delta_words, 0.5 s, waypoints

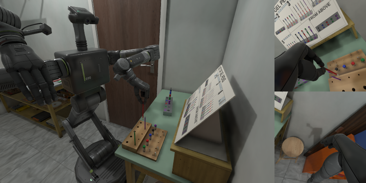R -278 154 339, 0 100 0, 80 0 -61, 96, tips 15 -12 123, 21 106 124, 4 106 125, -13 107 122, -28 104 102. L 24 345 608, 8 100 -3, -96 9 28, 0, tips 15 -39 124, 17 -54 126, 6 -44 64, -10 -41 57, -22 -41 52. Base. Camera 589, -1 42 91, 100 2 0

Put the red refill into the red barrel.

R up 1 away 1 tipaway 0 L right 42 up 83 away 87 tipaway 0t501488496i502511496m500499499r500499499l500499500 B500500500
